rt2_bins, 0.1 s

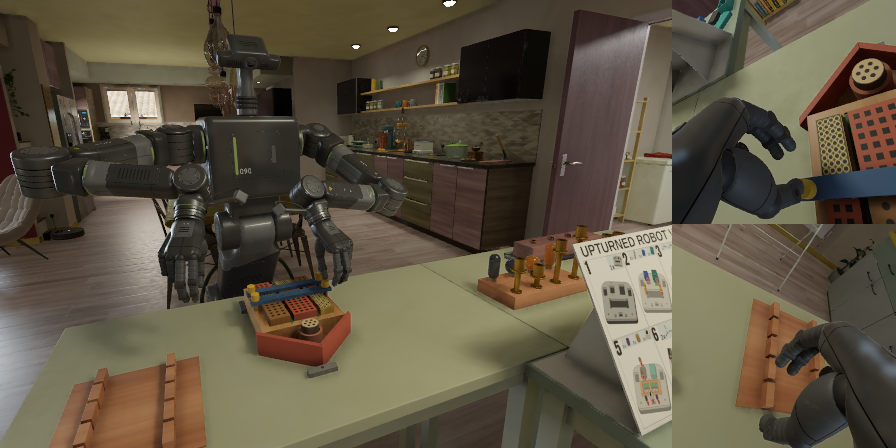R 428 -259 153, 0 -1 -100, 91 -42 1, 50, tips 15 14 124, 24 79 125, 6 79 125, -10 40 66, -22 39 59. L 424 51 107, -1 -1 -100, -97 -25 1, 27, tips 15 -26 124, 24 -69 125, 6 -68 125, -10 -40 66, -21 -39 59. Base. Camera 1147 -336 462, -84 47 -26, 49 87 -1

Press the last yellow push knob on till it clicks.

0 129 128 128 128 128 128 121 128 128 128 128 128 128 128 128 128 128 128 128 128 128 128 128 128 132 128 128 128 177 128 128 128 128 128 128 128 128 128 128 128 128 128 128 128 128 128 128
